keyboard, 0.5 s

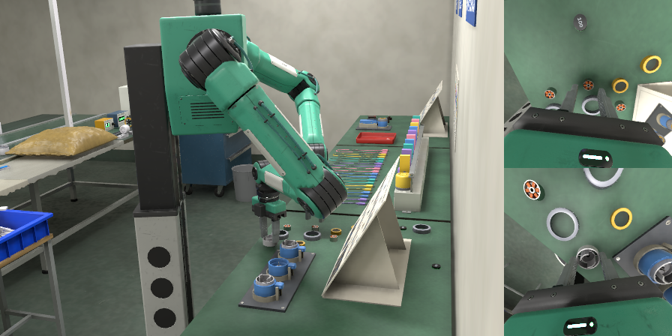R 24 652 1594, 0 100 1, 61 1 -79, 44. L 175 636 1701, -1 100 -1, 81 0 -58, 39. Base. Camera 684, -1 26 97, 100 5 0

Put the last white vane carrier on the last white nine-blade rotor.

R> d4 r58 s77 e28 x10
